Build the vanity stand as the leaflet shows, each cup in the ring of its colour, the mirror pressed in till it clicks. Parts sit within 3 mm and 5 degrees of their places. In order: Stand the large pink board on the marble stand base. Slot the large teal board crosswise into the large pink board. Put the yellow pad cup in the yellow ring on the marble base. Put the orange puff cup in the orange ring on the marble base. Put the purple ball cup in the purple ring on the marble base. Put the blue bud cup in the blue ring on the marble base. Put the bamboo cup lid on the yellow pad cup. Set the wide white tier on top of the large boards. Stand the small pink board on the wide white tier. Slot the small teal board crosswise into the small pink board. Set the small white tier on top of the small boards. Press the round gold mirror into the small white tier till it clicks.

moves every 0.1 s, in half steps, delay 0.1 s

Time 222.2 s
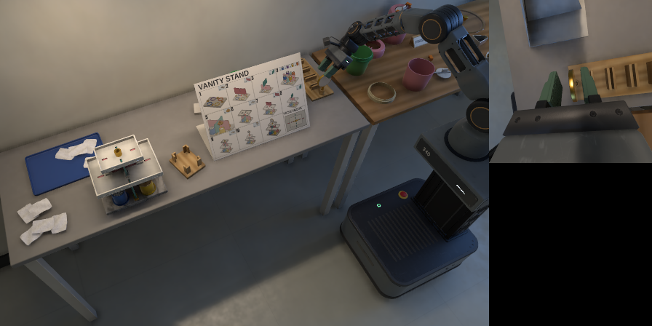C554 R585774556440575471457499590034e657688516

hold
R500500500
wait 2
R500518500
R500538500500498500500
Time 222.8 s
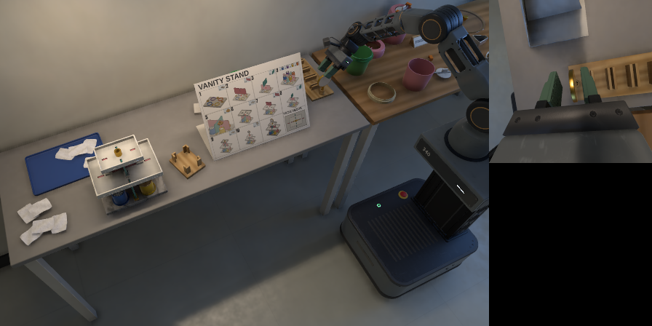C554 R585774556440575472457499590034e657688516

R500550500
R500550500
R500538500
R499522498
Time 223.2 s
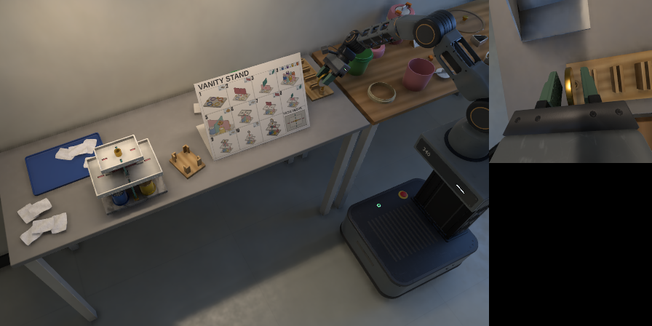C554 R585784556440575471456499590034e655694518

hold
R502502499
hold
hold
hold
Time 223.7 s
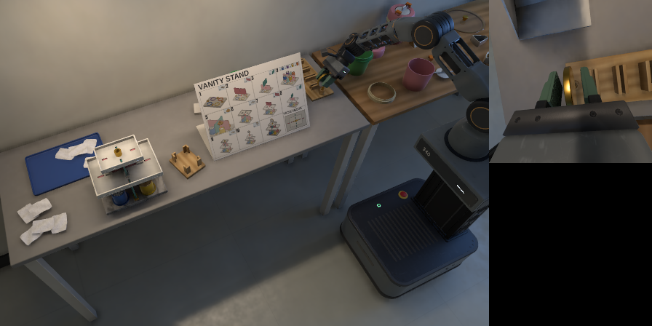C554 R585786556440575471456499590034e655696519

R500500500498500501466
hold
R500500500500500500500
hold
hold
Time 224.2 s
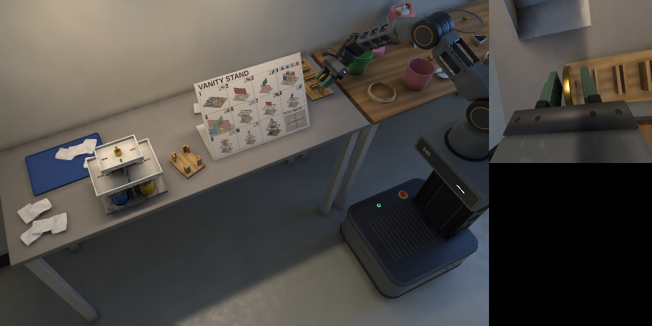C554 R585786556440574471456500590033e655696519

hold
hold
hold
hold
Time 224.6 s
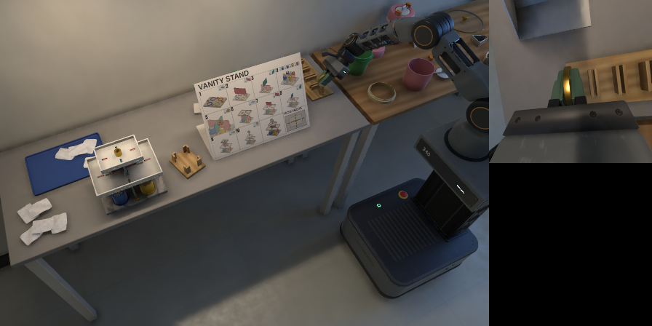C554 R585786556440574471456500590008e655696519

hold
R500488500
R500466500
R500438500
R500414500
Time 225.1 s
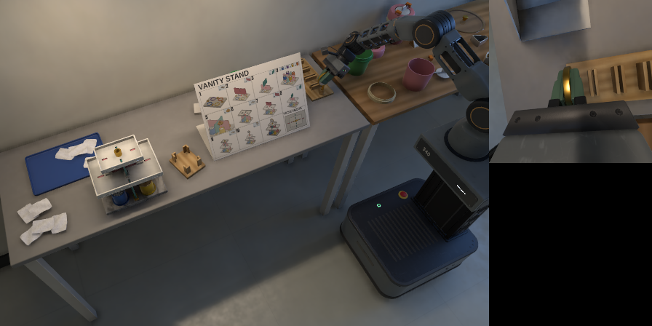C554 R584783556440574471456500590007e655694518

R497400497
R492394488
R484400472
R474412451
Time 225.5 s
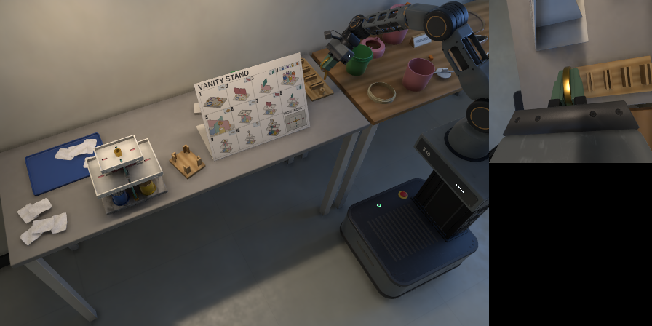C554 R584763555440574471456499590007e659682513

R465426435
R458436428
R456442422
R456442419
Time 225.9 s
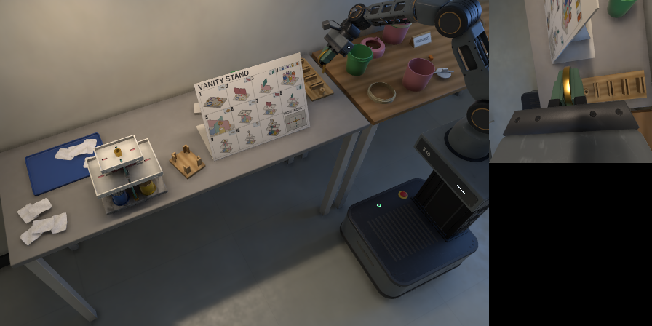C554 R577746542440574471456499590007e660672502

R456440419
R456442422
R458446428
R465452435
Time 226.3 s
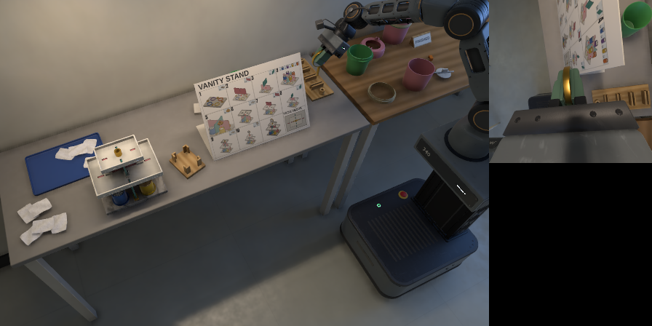C554 R567733525440574471456500590007e660665492

R472464450
R481474466
R487484479
hold
